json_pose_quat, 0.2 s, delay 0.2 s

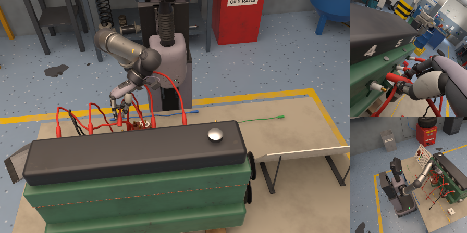R 550 -196 373, 32 -13 -94, 17 -97 19, 0, tips 18 36 103, 18 56 108, 5 28 62, -8 29 82. Base. Camera 1282 -71 1102, -69 5 -72, 11 99 -4
{"arm": {"position": [0.550, -0.196, 0.373], "rotation": [0.081, 0.980, 0.101, 0.153], "gripper": 0.000, "thumb": [0.018, 0.036, 0.103], "index": [0.018, 0.056, 0.108], "middle": [0.005, 0.028, 0.062], "ring": [-0.008, 0.029, 0.082]}, "base": [0.000, 0.000, 0.000]}

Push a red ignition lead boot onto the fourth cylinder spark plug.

{"arm": {"position": [0.526, -0.195, 0.349], "rotation": [0.080, 0.980, 0.101, 0.152], "thumb": [0.017, 0.044, 0.100], "index": [0.018, 0.051, 0.107], "middle": [0.004, 0.029, 0.065], "ring": [-0.008, 0.026, 0.078]}}
